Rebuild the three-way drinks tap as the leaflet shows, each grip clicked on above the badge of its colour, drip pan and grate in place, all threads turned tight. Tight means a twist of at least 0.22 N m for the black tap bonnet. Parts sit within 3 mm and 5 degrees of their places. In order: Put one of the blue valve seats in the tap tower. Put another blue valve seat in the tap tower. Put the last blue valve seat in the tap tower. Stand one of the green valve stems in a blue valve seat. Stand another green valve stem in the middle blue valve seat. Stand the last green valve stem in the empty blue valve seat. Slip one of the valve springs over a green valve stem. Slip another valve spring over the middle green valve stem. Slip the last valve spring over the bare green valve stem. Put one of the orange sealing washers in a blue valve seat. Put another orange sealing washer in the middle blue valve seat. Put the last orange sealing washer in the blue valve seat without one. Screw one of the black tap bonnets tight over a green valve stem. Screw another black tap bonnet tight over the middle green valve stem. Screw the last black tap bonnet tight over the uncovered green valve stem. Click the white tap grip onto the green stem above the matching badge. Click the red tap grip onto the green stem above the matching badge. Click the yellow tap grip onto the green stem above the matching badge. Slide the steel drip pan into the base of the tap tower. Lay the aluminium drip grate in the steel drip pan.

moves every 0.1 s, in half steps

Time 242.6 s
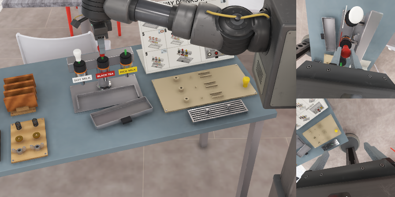C542 R618672575500600500600500500110e666572536 L450722566500600500475500597027e462637508

L500514500
L502516500
L500520500
L498522500
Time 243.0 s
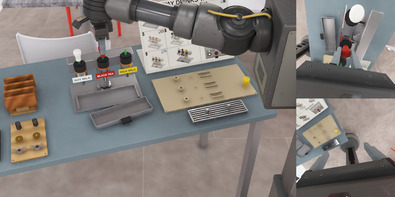C542 R619672575500600500600500500110e666572536 L450722566499600501475499597027e462637509

L498518500
L498512500
L498506500
L498500500
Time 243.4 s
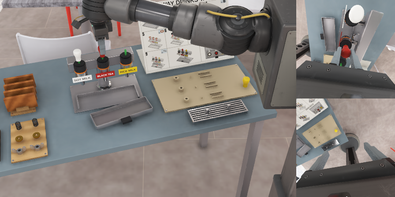C542 R618672575500600500600500500110e666572536 L450722566499600500475500597027e462637509

L500494500
L500494500
hold
L502494498
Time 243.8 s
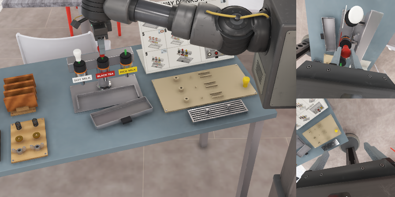C542 R618672575500600500600500500110e666572536 L449722566500600500475500597027e462637509

hold
hold
L502498500
L502500500500500500517
hold
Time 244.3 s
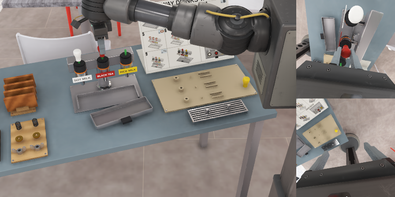C542 R618672575500600500600500500110e666572536 L450722566500600500475500597031e462637509

hold
hold
L504500501
L522498505
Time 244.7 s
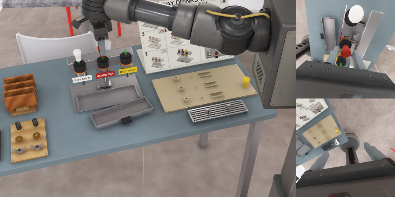C542 R618672575500600500600500500110e666572536 L450722566500600500475500597044e462637509

L545496510e503490507
L566494515
L582494518
L593500517
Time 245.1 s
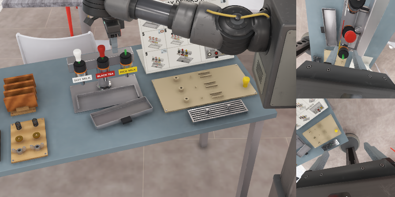C542 R618672575500600500600500500110e666572537 L463721569500600500475500597044e463635511

L598504518
L603508517
L605510515e520488541
L606518511
